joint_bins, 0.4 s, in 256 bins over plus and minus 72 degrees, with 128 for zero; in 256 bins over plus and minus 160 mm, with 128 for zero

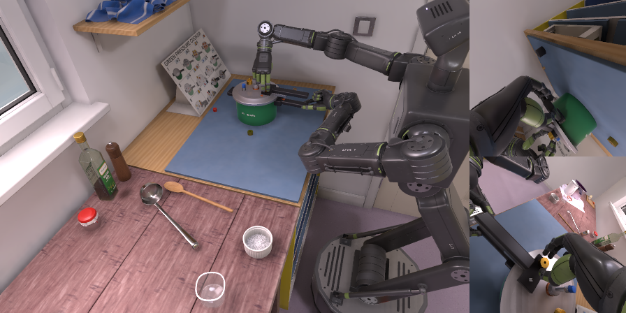R joints 93 28 -80 32 119 -100 -90, 591 -247 187, 0 1 -100, -18 98 1, 29, tips 15 25 124, 24 69 125, 6 69 125, -10 40 66, -21 39 59. L joints 62 -13 -90 95 0 -74 -19, 420 -253 114, 95 1 -30, 7 96 27, 23, tips 15 -27 124, 24 -64 125, 6 -67 125, -10 -43 56, -22 -42 51. Torso joints 447. Base. Camera 230 899 877, 32 -67 -67, -93 -37 -7

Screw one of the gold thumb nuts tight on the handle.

128 128 128 129 128 128 128 78 128 128 128 128 128 128 128 128 128 128 128 128 128 128 128 128 128 128 128 128 128 128 21 128 128 128 128 128 128 128 128 128 128 128 128 128 128 128 128 128 128 128
